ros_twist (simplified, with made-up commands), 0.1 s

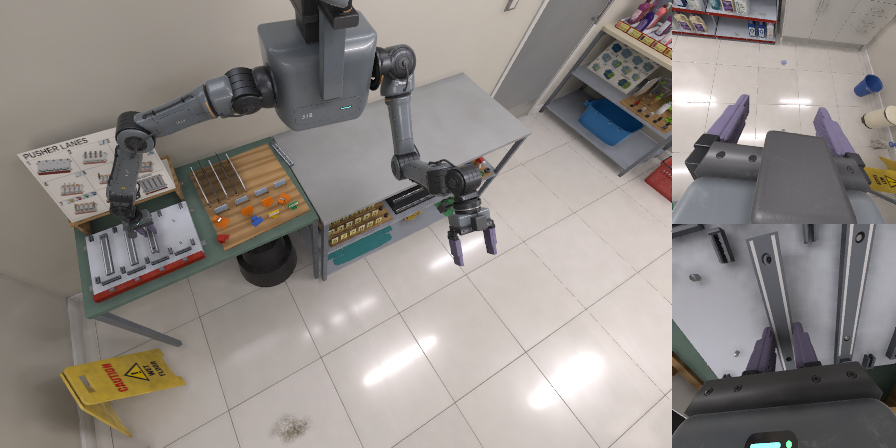R 16 -778 910, 0 0 -100, 14 -99 0, 27. L 674 219 1347, 78 0 -62, 0 -100 0, 94. Base. Camera 846 -276 2075, -46 20 -87, 34 94 4

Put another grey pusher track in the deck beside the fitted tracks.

right_twist: {linear: {x: 0.006, y: -0.002, z: -0.025}, angular: {x: 0.03, y: -0.02, z: 0.05}}
right_gripper: {position: 0.000}
left_twist: {linear: {x: 0.000, y: 0.000, z: 0.000}, angular: {x: 0.00, y: 0.00, z: 0.00}}
left_gripper: {position: 0.094}
cmd_vel: {linear: {x: 0.000, y: 0.000}, angular: {z: 0.00}}
